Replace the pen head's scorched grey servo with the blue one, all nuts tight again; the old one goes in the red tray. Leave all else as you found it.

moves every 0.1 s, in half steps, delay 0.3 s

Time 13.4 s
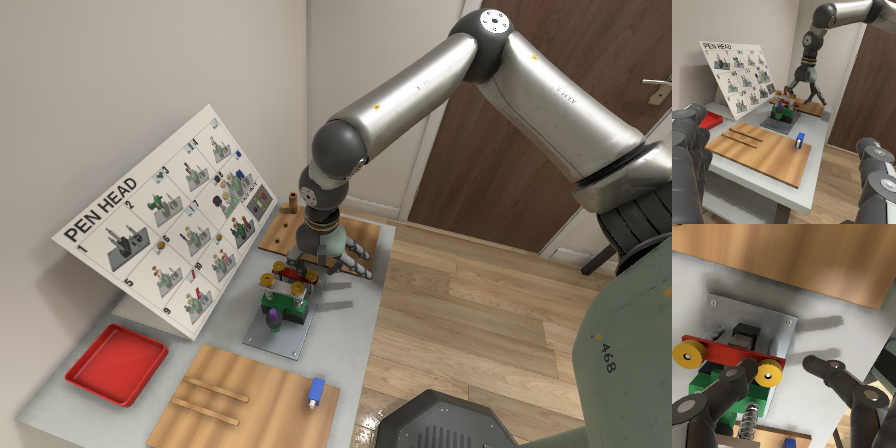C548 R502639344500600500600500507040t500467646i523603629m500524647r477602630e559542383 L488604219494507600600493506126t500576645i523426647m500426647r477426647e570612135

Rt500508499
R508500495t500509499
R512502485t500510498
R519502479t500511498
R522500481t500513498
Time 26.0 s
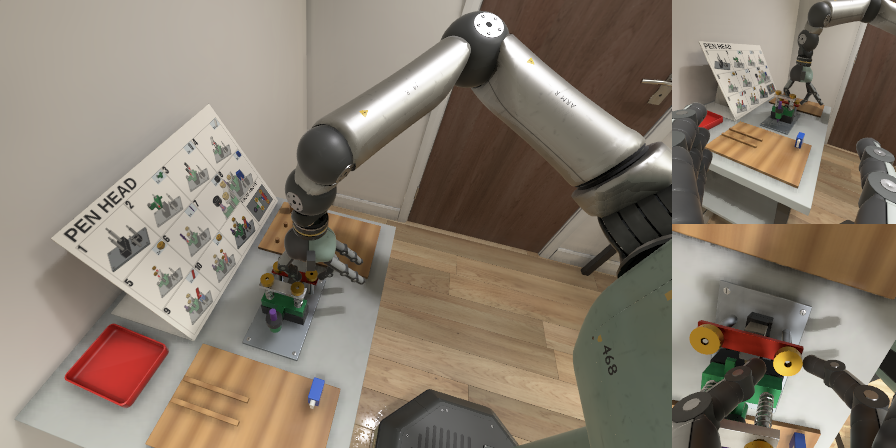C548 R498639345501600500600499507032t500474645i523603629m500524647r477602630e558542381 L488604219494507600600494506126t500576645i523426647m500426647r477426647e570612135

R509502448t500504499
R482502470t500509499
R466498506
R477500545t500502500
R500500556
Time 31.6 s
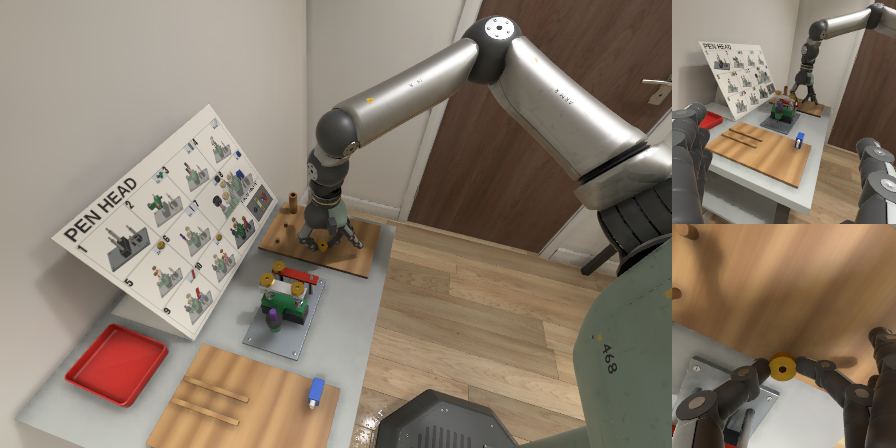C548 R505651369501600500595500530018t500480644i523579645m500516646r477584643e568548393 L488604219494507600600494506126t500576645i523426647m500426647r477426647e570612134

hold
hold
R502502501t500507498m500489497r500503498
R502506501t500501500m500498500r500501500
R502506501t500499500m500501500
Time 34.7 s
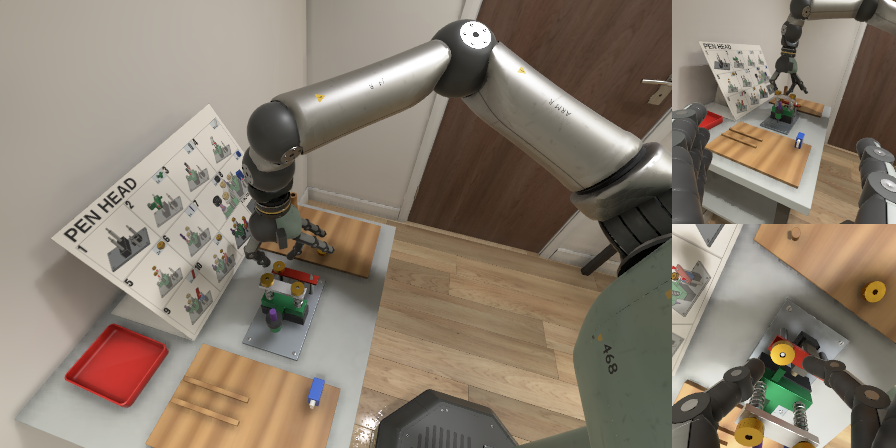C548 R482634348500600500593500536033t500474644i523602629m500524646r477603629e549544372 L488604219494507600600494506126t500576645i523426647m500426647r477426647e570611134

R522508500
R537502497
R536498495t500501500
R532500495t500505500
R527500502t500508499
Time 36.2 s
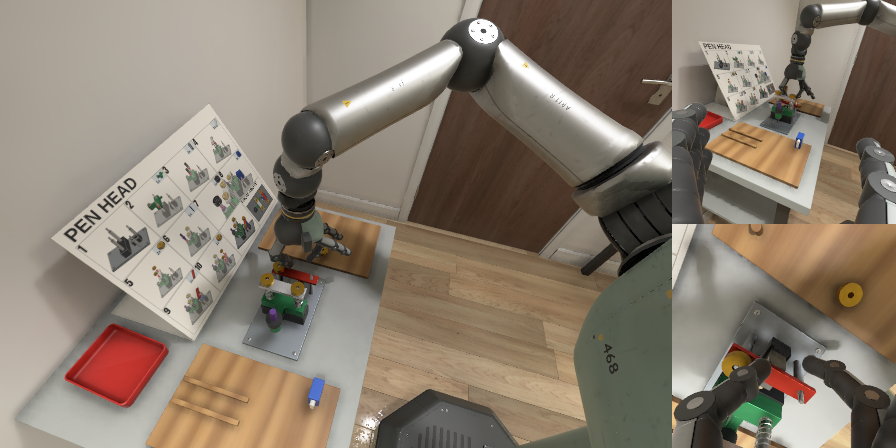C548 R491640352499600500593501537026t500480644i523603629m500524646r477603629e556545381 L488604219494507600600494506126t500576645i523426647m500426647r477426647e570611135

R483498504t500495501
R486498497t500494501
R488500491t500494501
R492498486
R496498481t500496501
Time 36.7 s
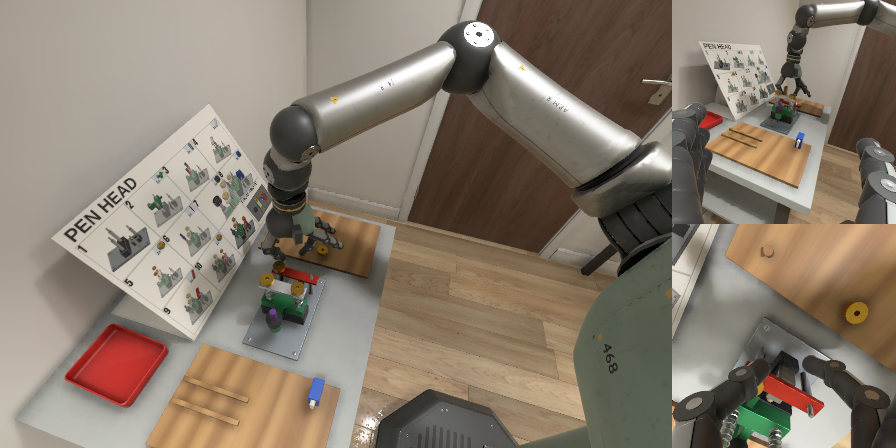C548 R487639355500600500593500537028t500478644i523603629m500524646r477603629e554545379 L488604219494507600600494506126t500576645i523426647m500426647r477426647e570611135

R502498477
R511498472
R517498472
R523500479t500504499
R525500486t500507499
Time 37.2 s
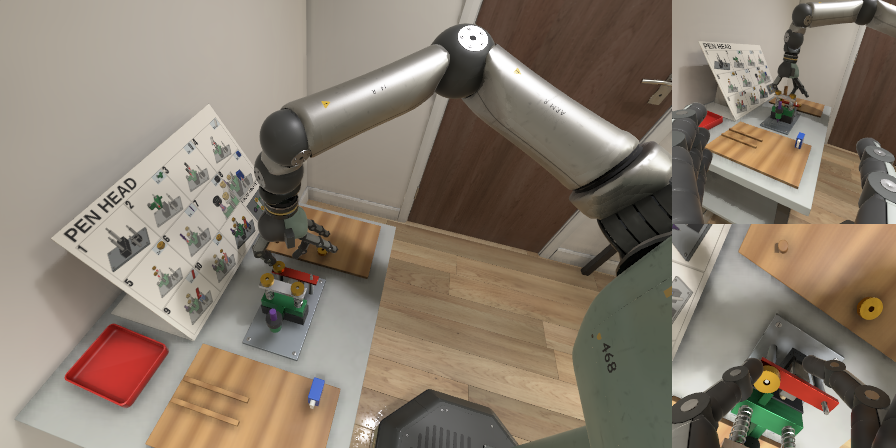C548 R484639352499600500593501537037t500469646i523603629m500524646r477603629e551545376 L488604219494507600600493506126t500576645i523426647m500426647r477426647e570611135

R526500493t500508499
R525500501t500510498
R523500507t500511498
R520500514t500511498
R516500521t500510498
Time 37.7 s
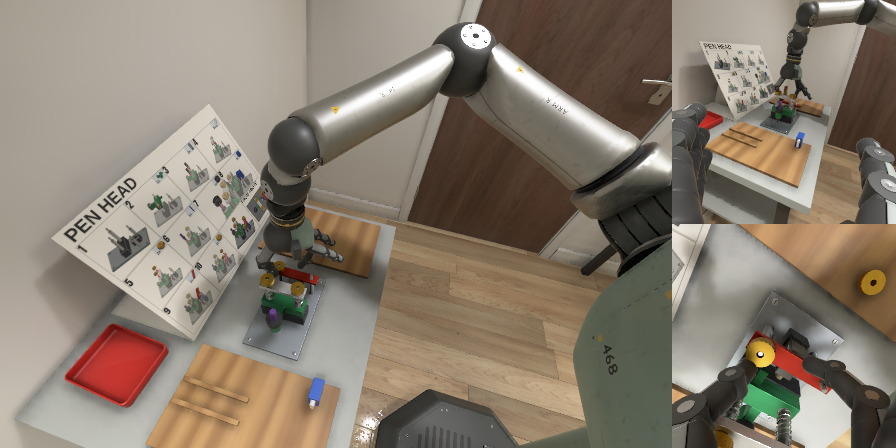C548 R488639346499600500593501538039t500467646i523603629m500524646r477603629e553545378 L488604218494507600600494506126t500576645i523426647m500426647r477426647e570611134

R508498524
R501498526
R495498524t500501500
R492498521t500497501
R489498517t500495501
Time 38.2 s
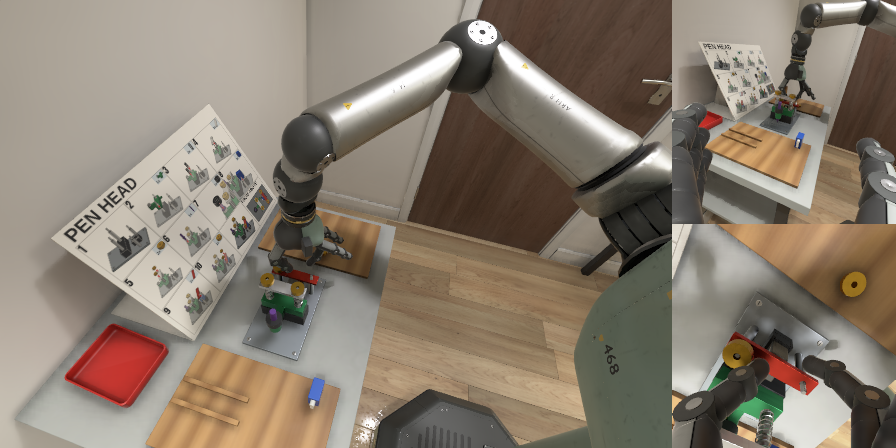C548 R492639350499600500593501538027t500479644i523603629m500524646r477603629e556545381 L488604219494507600600494506126t500576645i523426647m500426647r477426647e570611135

R485500516500500500500t500493501
R483500511t500492501
R483498504
R484498496t500493502
R488500491t500494502
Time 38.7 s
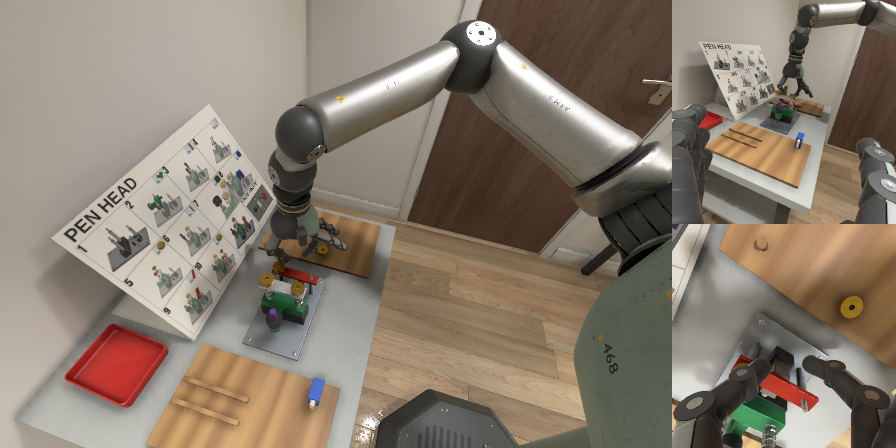C548 R489639355500600500593500537028t500478644i523603629m500524646r477603629e554545380 L488604219494507600600494506126t500576645i523426647m500426647r477426647e570611135

R492500486
R496498481e489496483
R504498478t500498500
R509498476
R510498485t500502499
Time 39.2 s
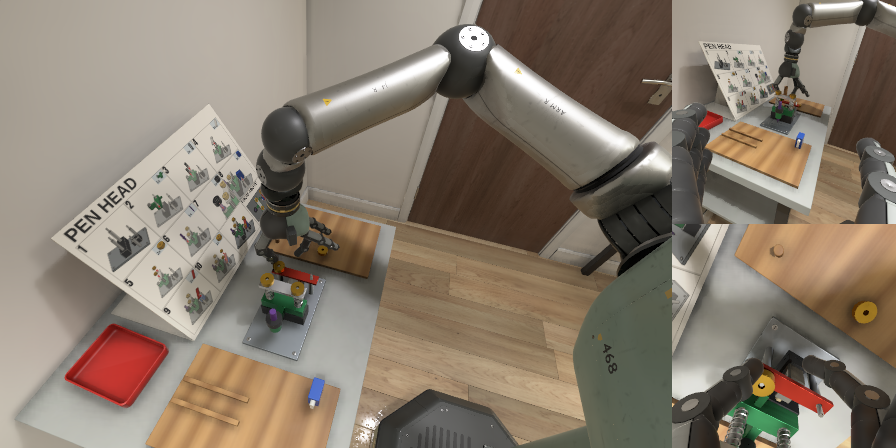C548 R484639353500600500593500537035t500471646i523603629m500524646r477603629e551545376 L488604219494507600600494506126t500576645i523426647m500426647r477426647e570612134

Rt500505499
Rt500506499
Rt500508499
R509500499t500509498
R514500492t500510498
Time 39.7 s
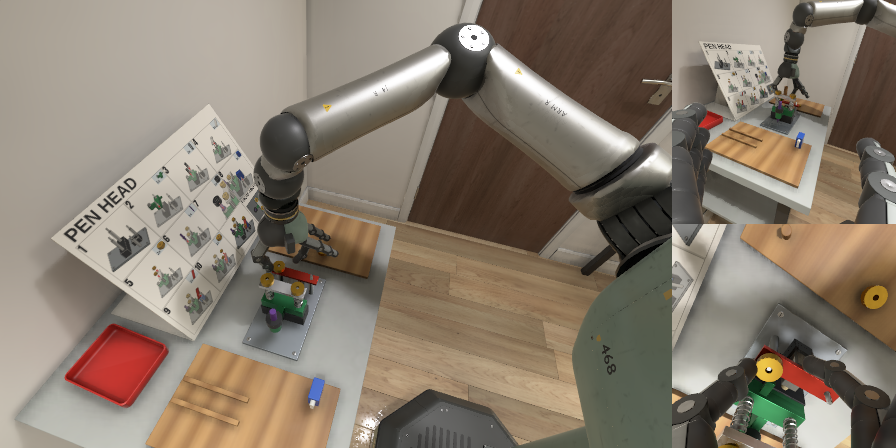C548 R485639350499600500593501537039t500467646i523603629m500524646r477603629e551545375 L488604219494507600600494506126t500576645i523426647m500426647r477426647e570612134

R520500486t500511498
R526498488t500512498
R529498496t500512497
R529500502t500513497
R524500509
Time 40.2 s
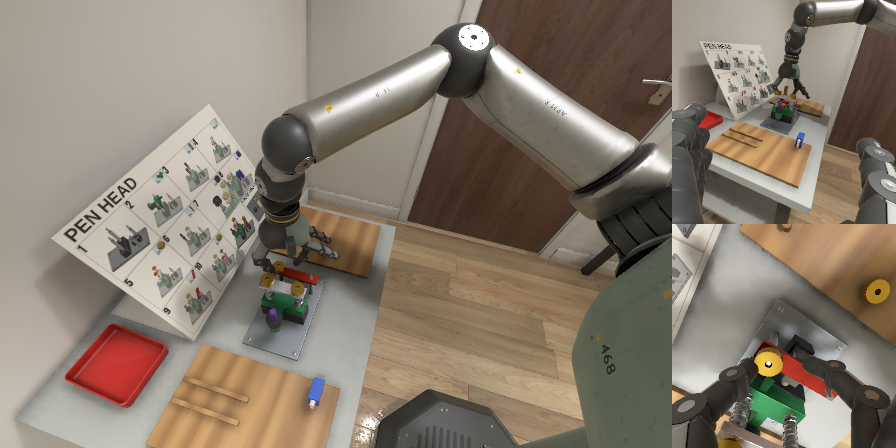C548 R486639347499600500593501538037t500469646i523603629m500524646r477603629e552545376 L488604218494507600600493506126t500576645i523426647m500426647r477426647e570612134

R520500516t500510497
R514500520t500506498
R507498520t500499500
R503498520t500494502
R498498523t500493502
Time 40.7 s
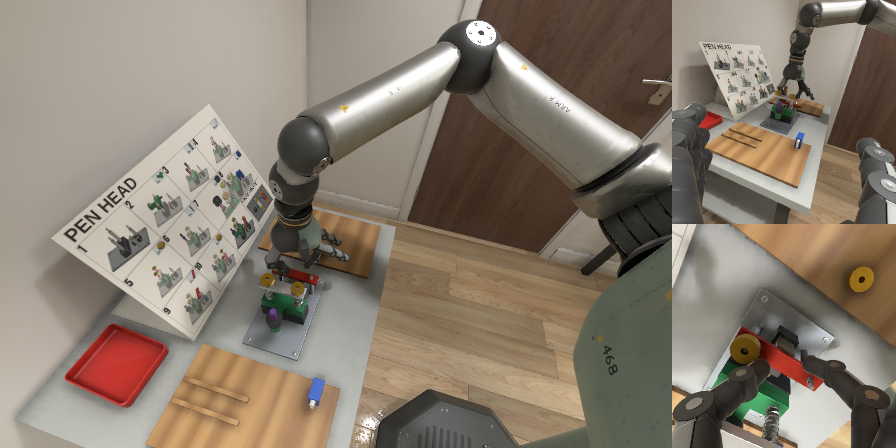C548 R491639348499600500593501538025t500481643i523603629m500524646r477603629e555545380 L488604219494507600600494506126t500576645i523426647m500426647r477426647e570612135

R493498523t500493502
R487498518t500493502
R484500515t500493502
R481500510t500492502
R481500504
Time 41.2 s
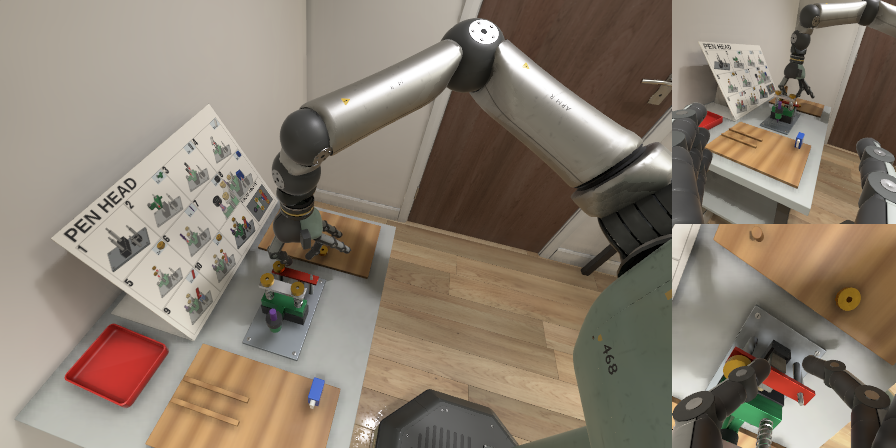C548 R491639353500600500593500537028t500478644i523603629m500524646r477603629e556545380 L488604219494507600600494506126t500576645i523426647m500426647r477426647e570612134

R482498495t500492501
R489498489
R495498485
R498500482t500499500
R503500480t500501500
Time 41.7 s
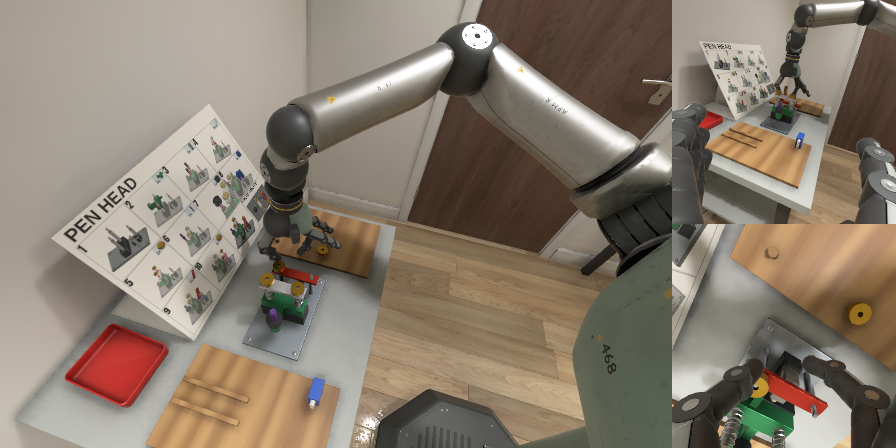C548 R485639355500600500593500537035t500471645i523603629m500524646r477603629e552545377 L488604219494507600600494506126t500576645i523426647m500426647r477426647e570612134

R509498478t500503500
R515498478t500504500
R520498480t500506499
R525500486t500508499
R526500493t500510498
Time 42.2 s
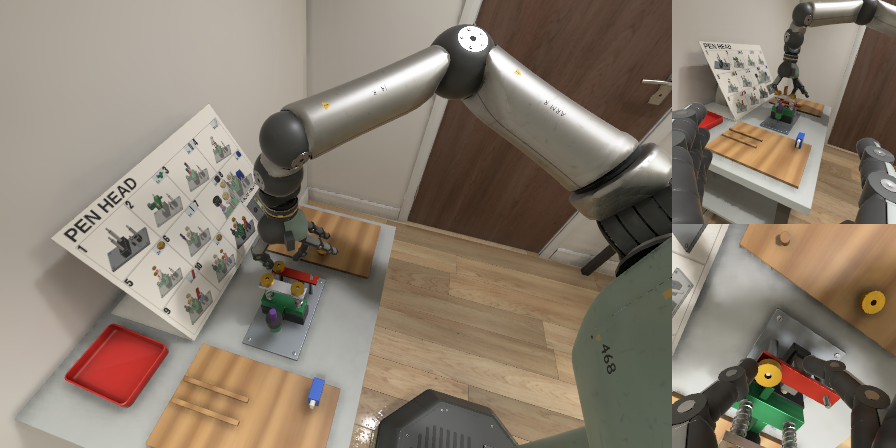C548 R485639350499600500593501537039t500467646i523603629m500524646r477603629e551545376 L488604219494507600600493506126t500576645i523426647m500426647r477426647e570612134

R525500501t500511498
R523500507t500512498
R520500514t500511498
R516500521t500509498
R508498524t500506498
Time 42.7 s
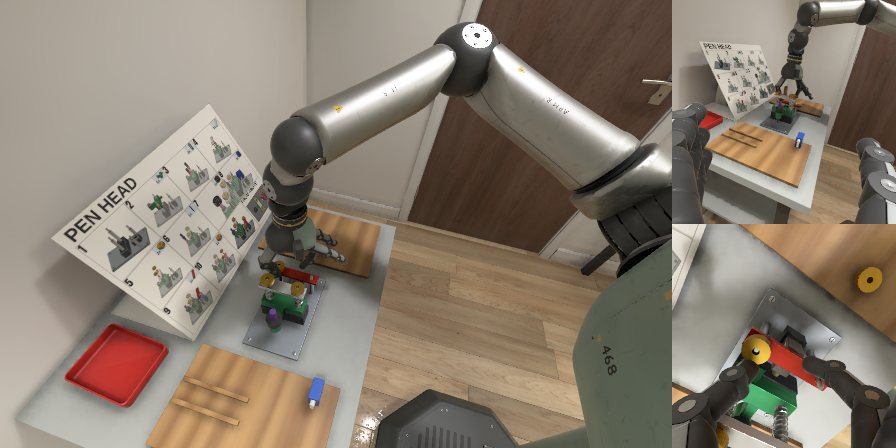C548 R489639346499600500592501538036t500470646i523603629m500524646r477603629e553545378 L488604218494507600600494506126t500576645i523426647m500426647r477426647e570612134

R501498526t500503499
R495498524t500499500
R492498521t500495501
R489498517t500493502e493496491
R485500516t500492502
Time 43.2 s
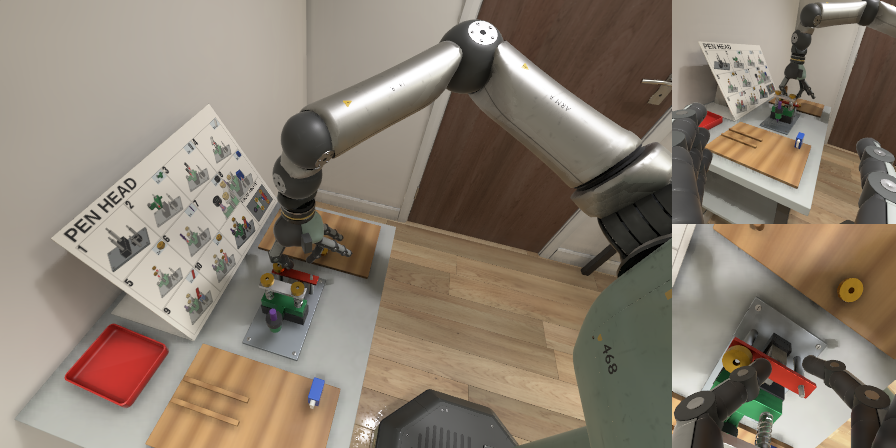C548 R491639351500600500593500537026t500480643i523603629m500524646r477603629e556545381 L488604219494507600600494506126t500576645i523426647m500426647r477426647e570612135

R483498511t500493502
R483500504t500492502
R484500496t500492501
R488500491
R492498486
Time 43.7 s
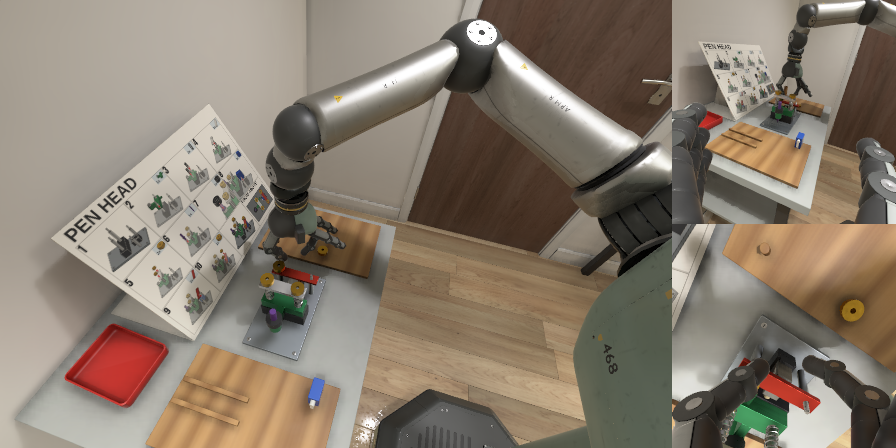C548 R487639355500600500593500537030t500476645i523603629m500524646r477603629e554545379 L488604219494507600600494506126t500576645i523426647m500426647r477426647e570612134

R498498482
R504498478
R510498480t500501500
R509500486t500503500
Rt500505500
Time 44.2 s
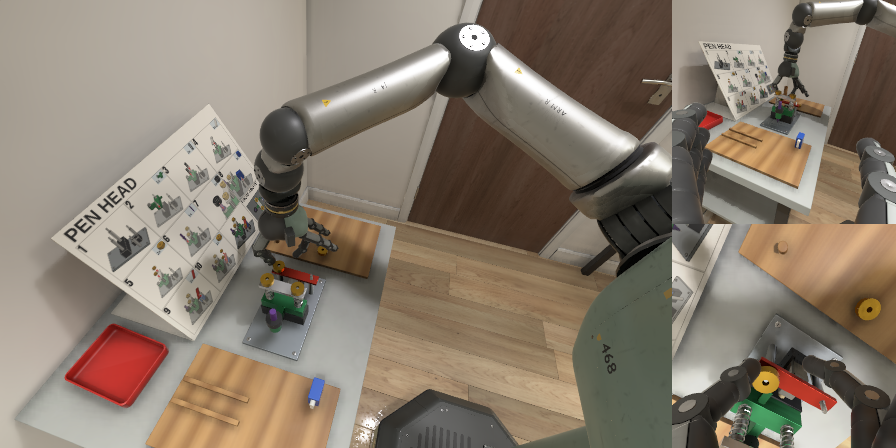C548 R484639352500600500593500537037t500469645i523603629m500524646r477603629e551545376 L488604219494507600600494506126t500576645i523426647m500426647r477426647e570612134

R507500498t500507499
Rt500508499
Rt500509499
Rt500510498
R513500494t500511498
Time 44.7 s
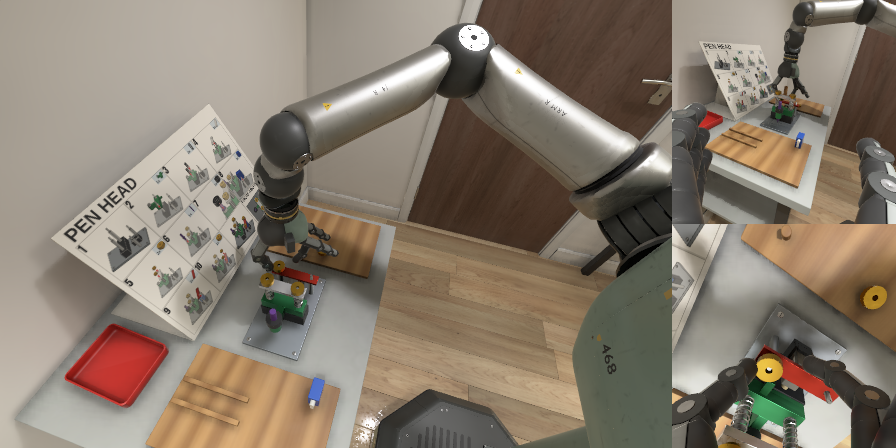C548 R484639350499600500593501537039t500468646i523603629m500524646r477603629e551545375 L488604219494507600600494506126t500576645i523426647m500426647r477426647e570612134

R521500489t500512498
R526500488t500513497
R531500492t500514497
R529500502501502498500t500514497
R524500509t500513497
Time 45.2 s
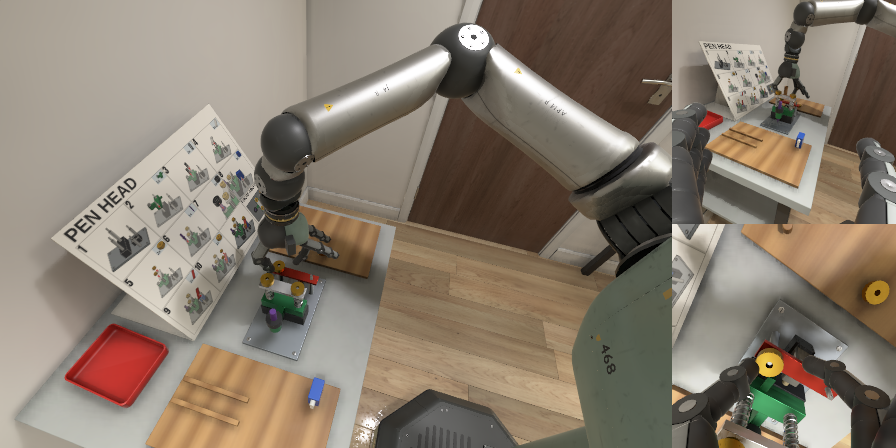C548 R486639347499600500593501538037t500469646i523603629m500524646r477603629e552545376 L488604218494507600600493506126t500576645i523426647m500426647r477426647e570612134

R520500516t500510497
R513500516t500505498
R508500518t500496501
R503498520t500492502
R499498521t500491502
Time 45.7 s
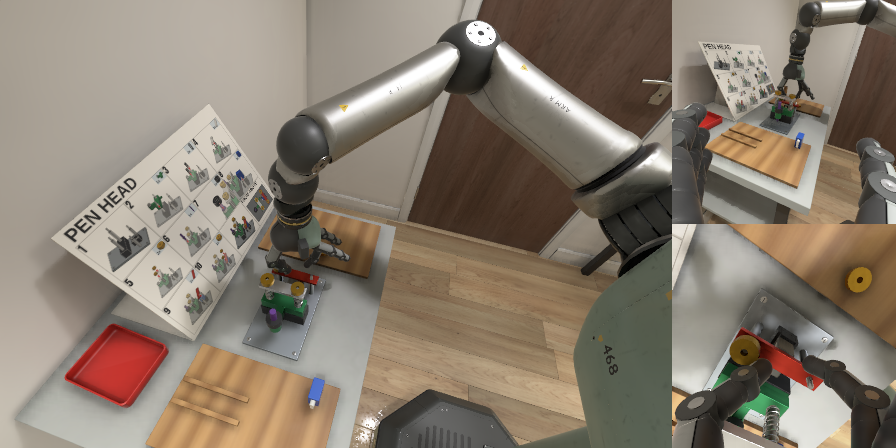C548 R491639348500600500593500537025t500482643i523603629m500524646r477603629e554545379 L488604219494507600600494506126t500576645i523426647m500426647r477426647e570612135

R493498523
R488500521t500493502
R485500518t500493502
R483500511t500492502
R481500506t500492502
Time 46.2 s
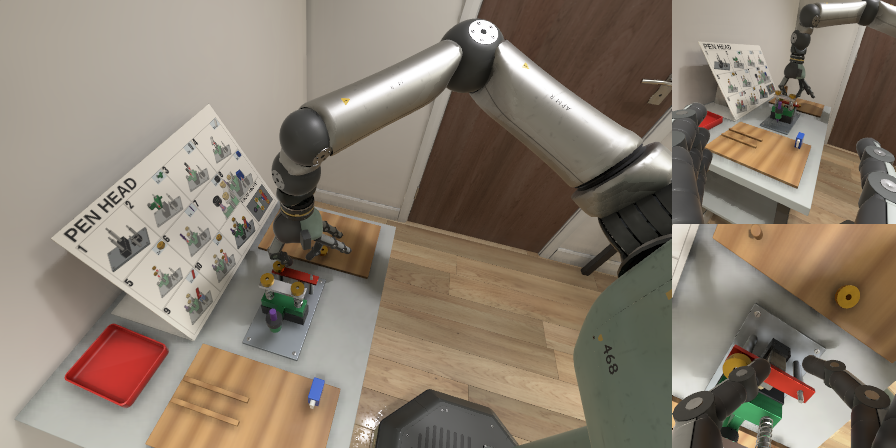C548 R491639353500600500593500537028t500478644i523603629m500524646r477603629e555545380 L488604219494507600600494506126t500576645i523426647m500426647r477426647e570612134

R482498497t500492502
R486498491
R492498486
R497500484t500498500
R503500480t500500499
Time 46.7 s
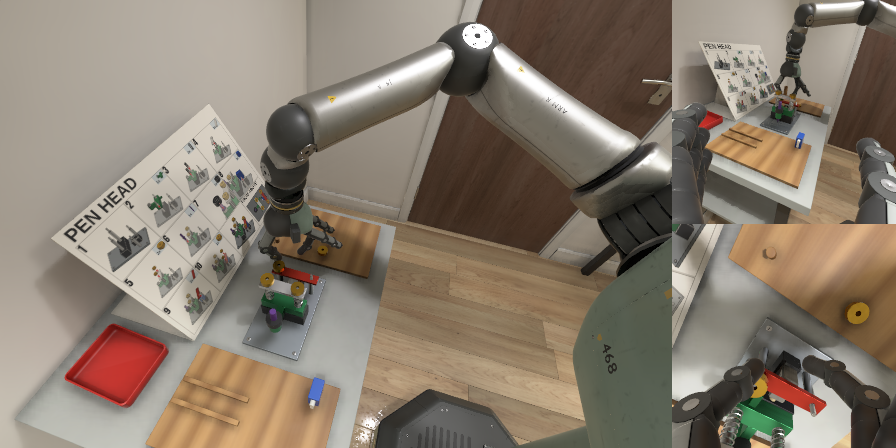C548 R486639355500600500593500537035t500471646i523603629m500524646r477603629e552545377 L488604219494507600600494506126t500576645i523426647m500426647r477426647e570612134

R508498479t500502499
R513498477t500504499
R520498480t500506499
R525500486t500508498
R526500493t500510498
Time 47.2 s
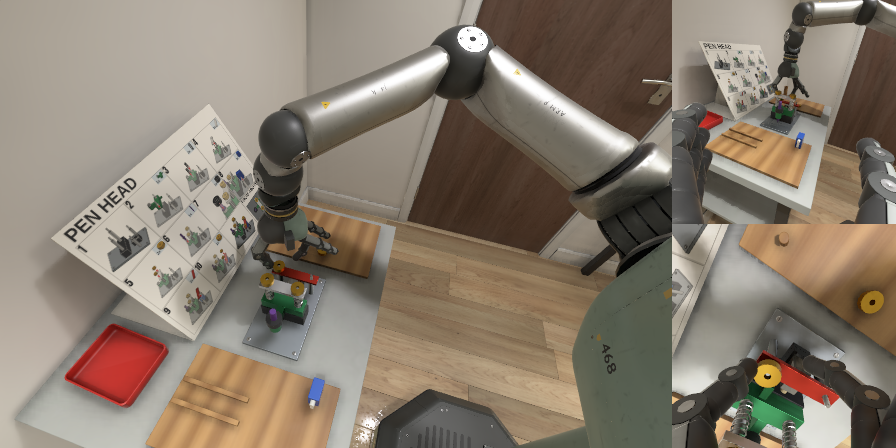C548 R485639350500600500593500536039t500467646i523603629m500524646r477603629e551545376 L488604219494507600600493506126t500576645i523426647m500426647r477426647e570612134

R526500499t500511498
R523500507t500512498
R520500514t500511498
R516500519t500510498
R510500523e508496507
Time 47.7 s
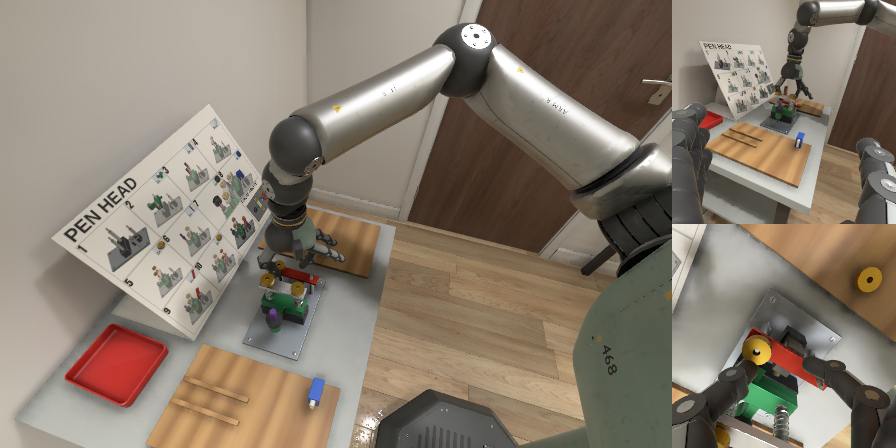C548 R489639346500600500593500537036t500470645i523603629m500524646r477603629e553545378 L488604218494507600600494506126t500576645i523426647m500426647r477426647e570612134

R503498527t500503499e507494505
R497498525t500499500
R494498521t500495501
R490498520t500493502
R485498518t500492502
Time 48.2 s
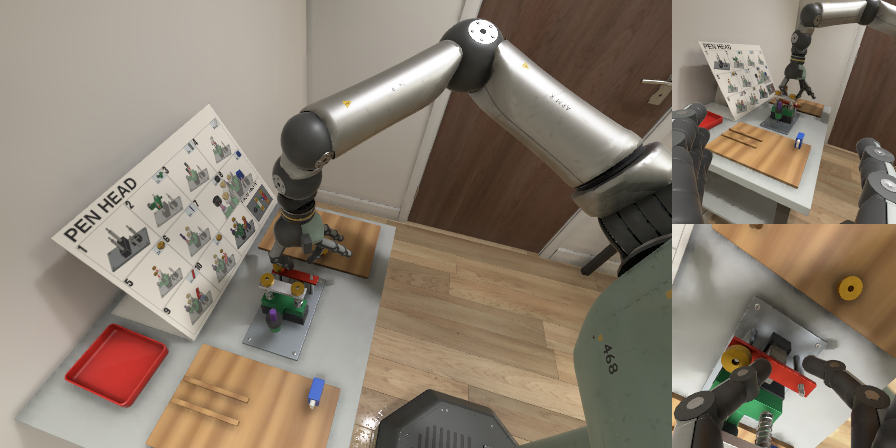C548 R492639351500600500593500537026t500480643i523603629m500524646r477603629e556544380 L488604219494507600600494506126t500576645i523426647m500426647r477426647e570612135

R483500511t500493502
R481500506t500493502
R484498498t500493502
R488498493t500495501
R492498486
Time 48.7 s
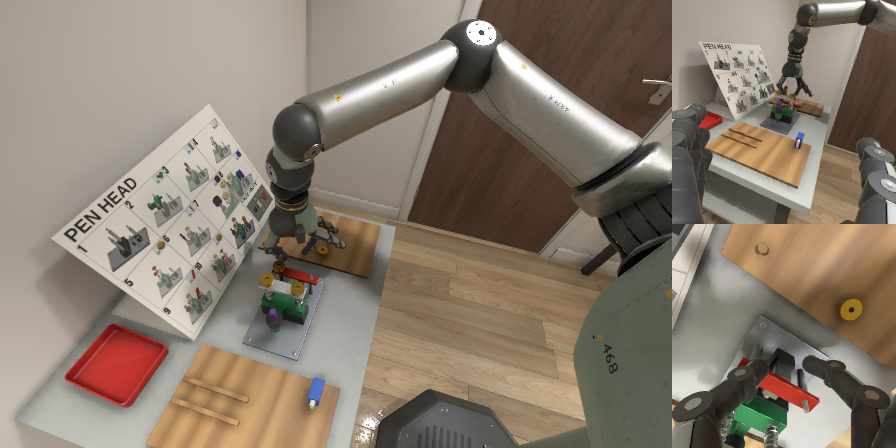C548 R488639355500600500593500537030t500476645i523603629m500524646r477603629e554545379 L488604219494507600600494506126t500576645i523426647m500426647r477426647e570612135

R496498481t500497500
R503500480
R508500479t500501499
R509498482t500503499
Rt500505499
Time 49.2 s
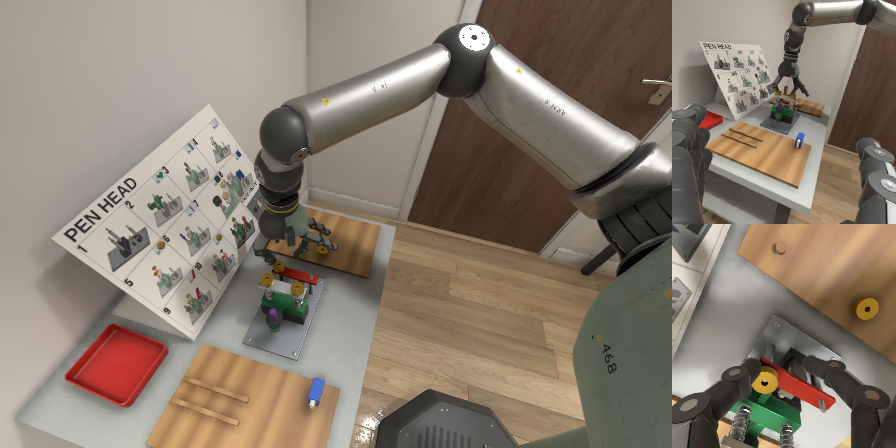C548 R484639353500600500593500537037t500469646i523603629m500524646r477603629e551545376 L488604219494507600600494506126t500576645i523426647m500426647r477426647e570612134

Rt500507499
Rt500508499
R508500501t500509498
R513500494t500510498
R519500488t500511498
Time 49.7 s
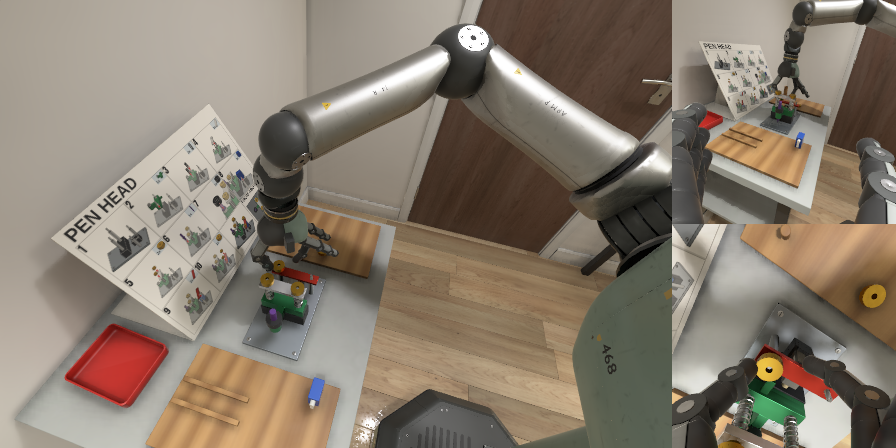C548 R484638350500600500593500537039t500468646i523603629m500524646r477603629e551545375 L488604219494507600600493506126t500576645i523426647m500426647r477426647e570612134

R526500488t500512497
R528500494t500513497
R527500502t500514497
R527500508t500513497
R522500515t500512497
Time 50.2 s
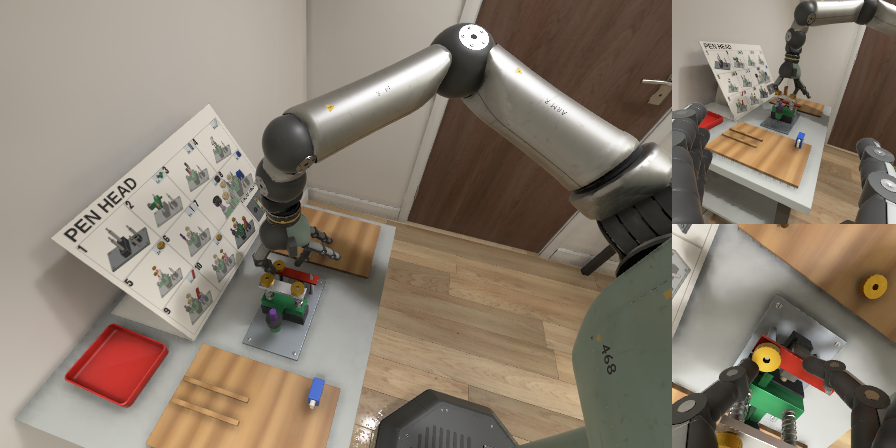C548 R487638346499600500593501537037t500469646i523603629m500524646r477603629e552545377 L488604218494507600600494506126t500576645i523426647m500426647r477426647e570612134

R514500520t500507498
R507500520t500499500
R503498520t500493502
R499498521t500492502
R494498521t500493502
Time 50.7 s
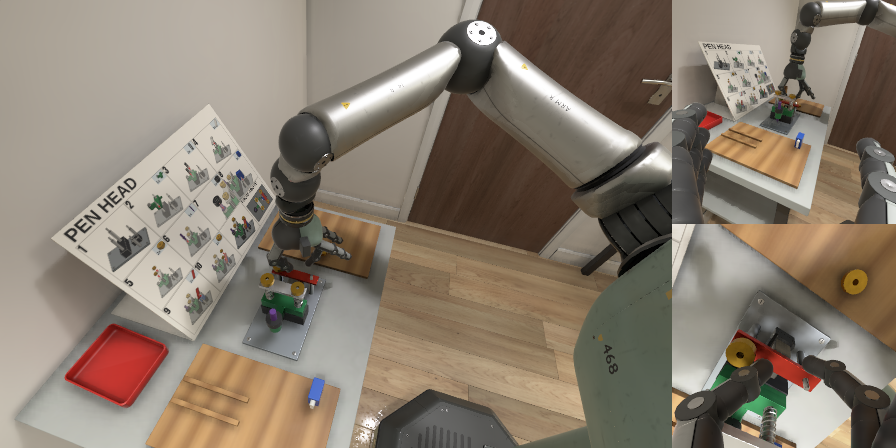C548 R492639349500600500593500537024t500482643i523603629m500524646r477603629e555545380 L488604219494507600600494506126t500576645i523426647m500426647r477426647e570612135

R488500521t500493502
R485500518t500492502
R483500511t500492502
R481500506t500492502
R484500498t500492502
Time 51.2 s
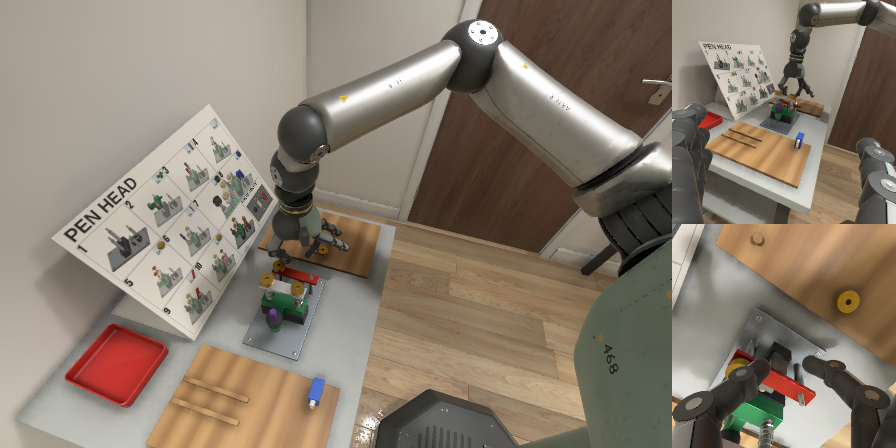C548 R490638354500600500593500537028t500478644i523603629m500524646r477603629e555545380 L488604219494507600600494506126t500576645i523426647m500426647r477426647e570612135

R486500491
R492498486
R497498484
R503498480t500500499
R509500478t500502499
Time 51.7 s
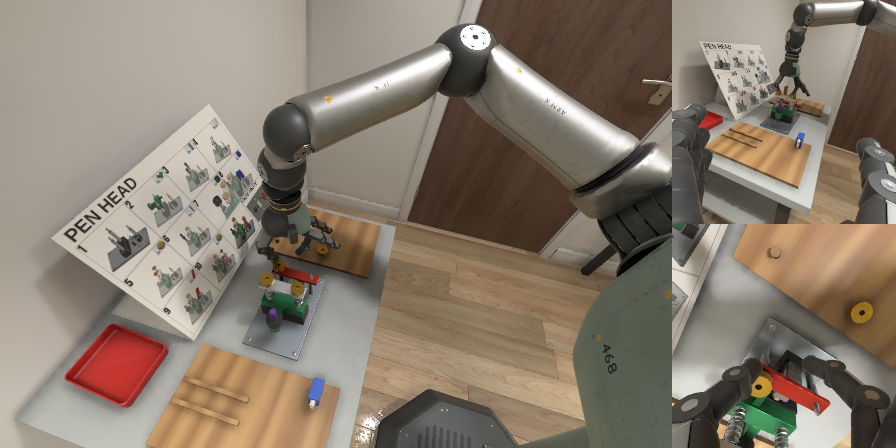C548 R485639354500600500593500537036t500470646i523603629m500524646r477603629e552546377 L488604219494507600600494506126t500576645i523426647m500426647r477426647e570612134

R518500470t500504499
R525498462t500506499
R506498468t500508499
R474498484t500508499e477496466
R460500515t500504499e478500468
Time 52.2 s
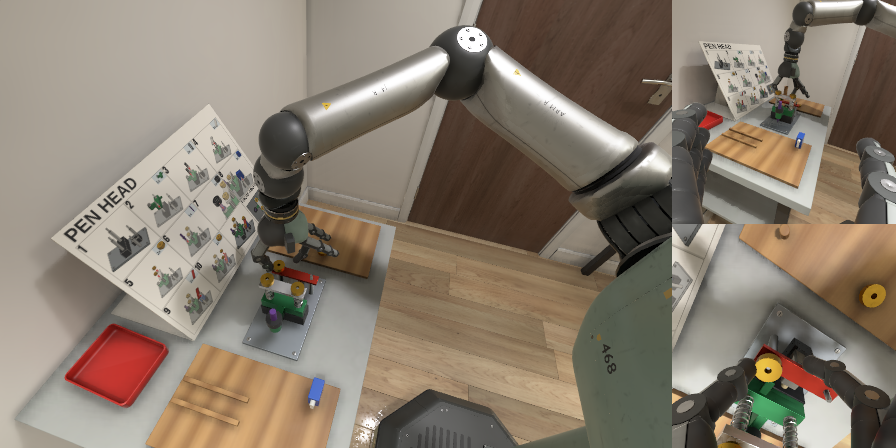C548 R486639347500600500593500537040t500467646i523603629m500524646r477603629e551546376 L488604219494507600600493506126t500576645i523426647m500426647r477426647e570612134

R467498547t500501500
R501500548
R536498524
R548498486
R536498456
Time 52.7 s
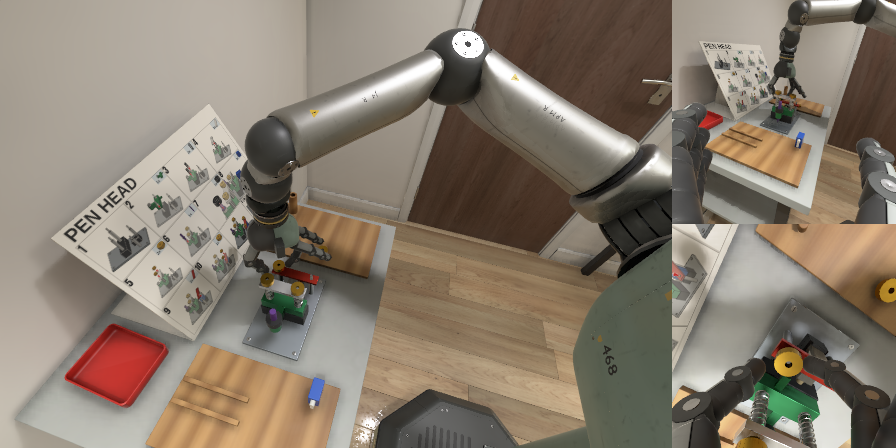C548 R480639350500600500593500537032t500474645i523603629m500524646r477603629e549546372 L488604218494507600600493506126t500576645i523426647m500426647r477426647e570612134

R510500450t500507498
R475498476t500510498
R461498513t500505499
R469500548t500502500
R501500548
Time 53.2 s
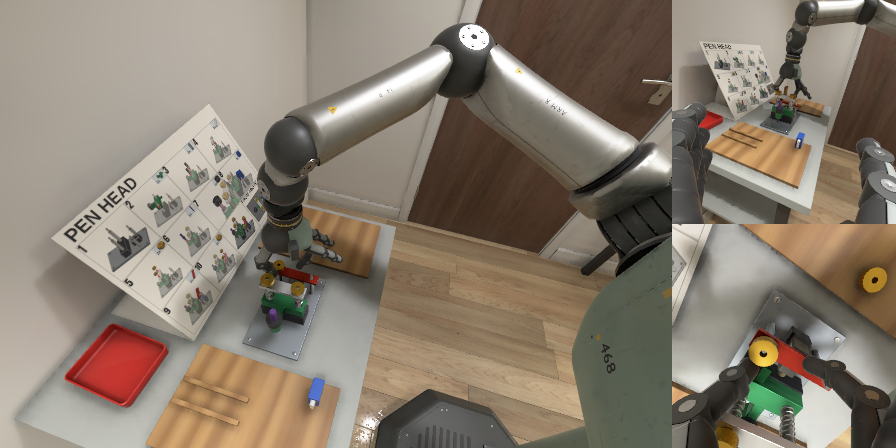C548 R485638344500600500593500537035t500472645i523603629m500524646r477603629e549545372 L488604218494506600600494506126t500576645i523426647m500426647r477426647e570612134

R537498520t500499500
R546496485
R536498456
R511502453t500507499
R477500476t500510498
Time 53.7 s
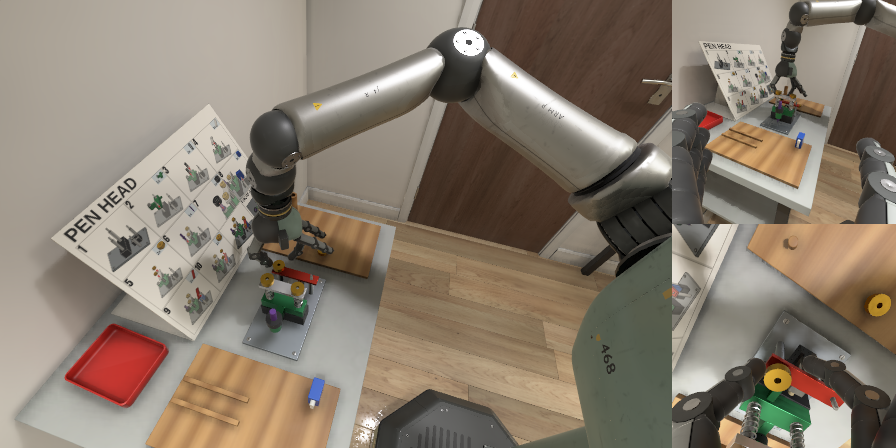C548 R484638351499600500593501537036t500470646i523603629m500524646r477603629e552545376 L488604219494507600600494506126t500576645i523426647m500426647r477426647e570612135

R462498516t500505499
R469500548t500501500
R502500546
R537498520
R544496485
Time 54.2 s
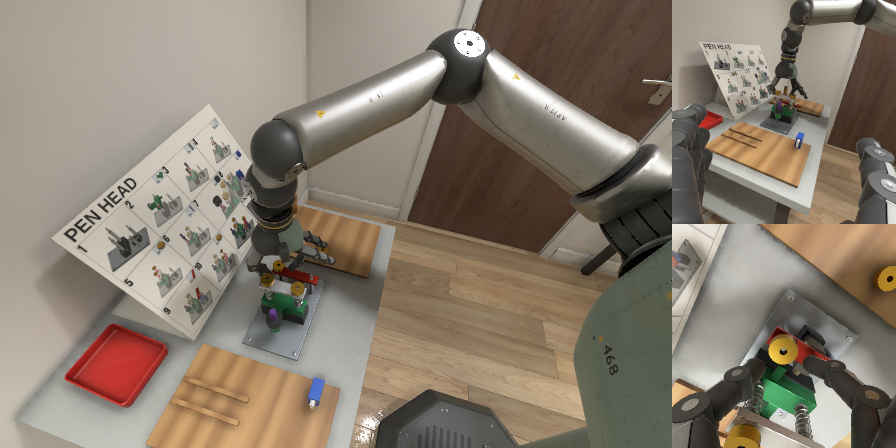C548 R481638347500600500593500537032t500475645i523603629m500524646r477603629e548546371 L488604218494507600600493506126t500576645i523426647m500426647r477426647e570612134

R536498456e506490502
R529500457t500508499
R515500482t500509498
Rt500505499
Rt500501500
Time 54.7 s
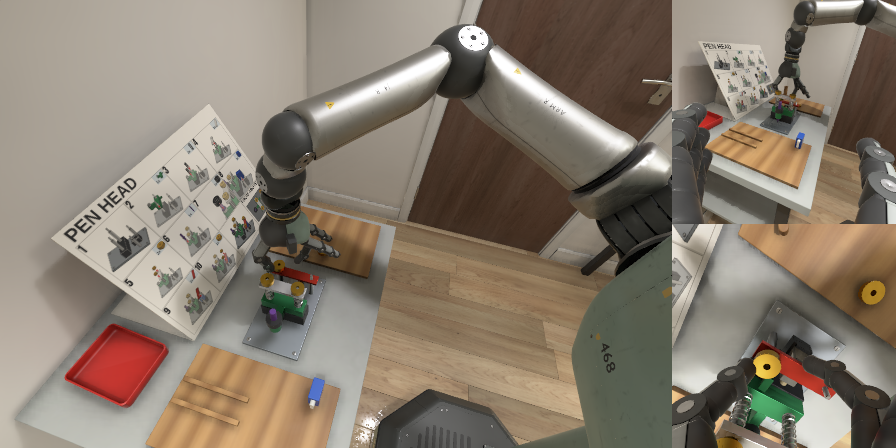C548 R487638346500600500593500537038t500469646i523603629m500524646r477603629e552544376 L488604219494507600600494506126t500576645i523426647m500426647r477426647e570612134

hold
hold
R481498495
R461498496
R459498523
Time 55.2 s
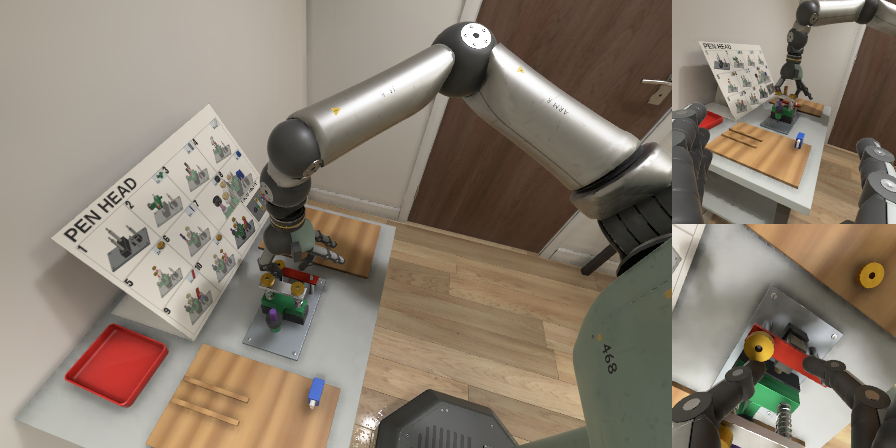C548 R488639345500600500593500537032t500474645i523603629m500524646r477603629e551544376 L488604219494507600600494506126t500576645i523426647m500426647r477426647e570612134

R475498550
R509498544
R541498516
R546498479
R532500454
